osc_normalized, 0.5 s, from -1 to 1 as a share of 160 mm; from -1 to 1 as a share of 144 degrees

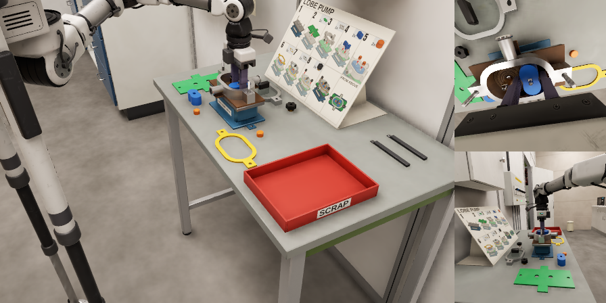R 697 -205 108, 0 0 -100, -33 -94 0, 39. Camera -76 -941 633, 56 58 -58, 70 -71 -3

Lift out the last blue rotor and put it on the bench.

[0.000, -0.001, 0.063, 0.000, 0.000, 0.000, 1.00]
